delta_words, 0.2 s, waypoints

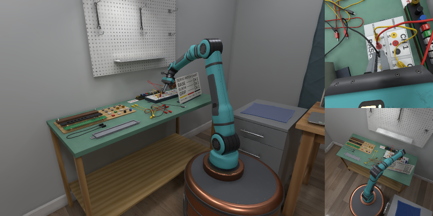R 3 423 1618, -41 82 -39, -69 -1 72, 10. Base. Camera 1252, -1 34 94, 100 2 0

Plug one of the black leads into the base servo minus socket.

R down 4 tipaway 0 close 3 B500500500
